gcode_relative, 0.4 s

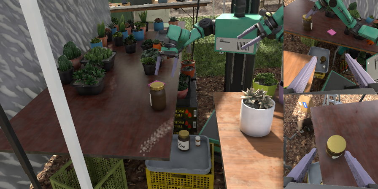R 632 -228 925, 61 3 -79, 5 -100 0, 80. L 333 82 1025, 20 -78 -59, -83 -46 33, 80. Camera 1686 333 1443, -73 -50 -47, -52 85 -10

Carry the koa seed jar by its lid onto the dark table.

T1 G91 G1 X-74.3 Y42.6 Z-27.3 A-0.2 B0.8 C5.5 S80.0
T2 G91 G1 X-0.3 Y-0.2 Z0.1
